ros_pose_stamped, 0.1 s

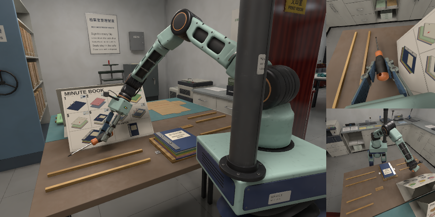R 427 474 82, -29 54 -79, 86 51 3, 32. Base. Camera -381 355 411, 95 -18 -27, -20 -98 -3
pose: {position: {x: 0.4269, y: 0.4742, z: 0.0821}, orientation: {x: -0.463, y: -0.824, z: -0.175, w: 0.276}}
gripper: {position: 0.0322}
base: {forward: 0.0000, left: 0.0000, turn_left: 0.000}

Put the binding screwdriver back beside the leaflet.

pose: {position: {x: 0.4306, y: 0.5011, z: 0.0541}, orientation: {x: -0.540, y: -0.747, z: -0.232, w: 0.311}}
gripper: {position: 0.0005}
